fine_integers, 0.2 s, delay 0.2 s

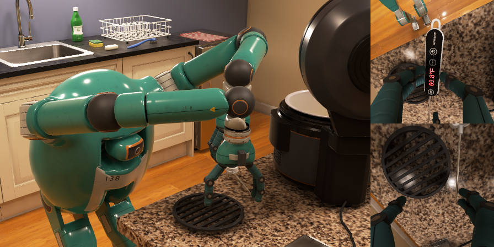R 612 -10 81, -1 -1 -100, 44 90 -1, 104, tips 0 -61 146, 12 60 147, -12 60 147. L 490 99 102, -3 -7 -100, 44 90 -8, 25, tips 0 21 145, 12 -20 146, -12 -21 146. Camera 1292 -765 645, -70 62 -35, 66 75 1
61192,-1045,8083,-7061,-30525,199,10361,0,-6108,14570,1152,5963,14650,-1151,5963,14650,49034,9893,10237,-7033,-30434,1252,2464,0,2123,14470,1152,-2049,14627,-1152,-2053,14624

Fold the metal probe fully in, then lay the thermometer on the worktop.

61181,-1048,7803,-7075,-30582,145,10505,0,-6178,14552,1151,6048,14630,-1152,6048,14630,49039,9900,10247,-6995,-30437,1276,965,0,-1030,12847,1151,484,13581,-1151,479,13581
